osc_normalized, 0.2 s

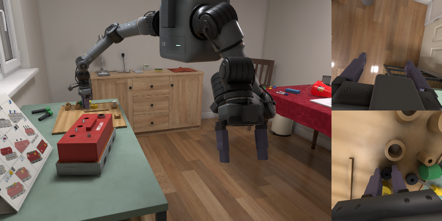R 356 -678 25, 0 0 -100, 24 -97 0, 25. L 221 595 227, 16 41 -90, 98 -19 9, 94. Base. Camera 634 980 511, -45 -84 -31, -88 47 1

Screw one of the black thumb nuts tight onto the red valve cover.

[0.007, 0.027, 0.156, 0.001, 0.002, 0.014, 0.60, 0.000, 0.000, 0.000, 0.000, 0.000, 0.000, -1.00, 0.000, 0.000, 0.000]
